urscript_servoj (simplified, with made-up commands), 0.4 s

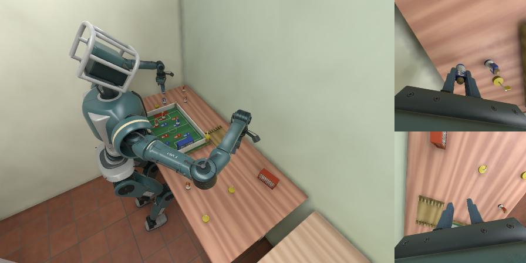R joints 97 68 -90 95 -87 96 -96, 461 -388 209, 1 0 -100, -84 -54 -1, 32. L joints 85 71 -99 81 90 -77 -26, 462 482 75, 0 1 -100, -60 -80 -1, 21. Torso joints 390. Base. Camera -17 -766 925, 39 58 -72, 84 -54 1
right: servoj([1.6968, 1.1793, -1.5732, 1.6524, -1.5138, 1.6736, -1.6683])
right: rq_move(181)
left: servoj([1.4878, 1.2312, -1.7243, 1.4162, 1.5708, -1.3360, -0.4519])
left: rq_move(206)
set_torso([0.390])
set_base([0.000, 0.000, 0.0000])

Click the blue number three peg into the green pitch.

right: servoj([1.6972, 1.1787, -1.5731, 1.6511, -1.5135, 1.6741, -1.6690])
left: servoj([1.6158, 1.2167, -1.7120, 1.6627, 1.5783, -1.4725, -0.0949])
left: rq_move(255)
set_base([0.000, 0.000, 0.0002])
